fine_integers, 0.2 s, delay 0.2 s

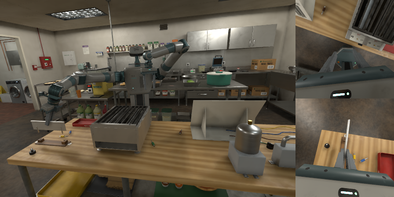R 709 -656 159, -14 -46 -88, -96 28 0, 10. L 488 77 308, 0 0 -100, 20 -98 0, 66. Base. Camera 1680 -41 553, -96 8 -27, 10 99 -6
70858,-65608,15896,16226,-21751,4117,953,48768,7704,30770,-31234,-3082,-49,6607,0,0,0

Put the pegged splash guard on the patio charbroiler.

70788,-65519,16217,16208,-21738,4161,0,48744,7734,30776,-31236,-3084,-52,6607,18,14,-1
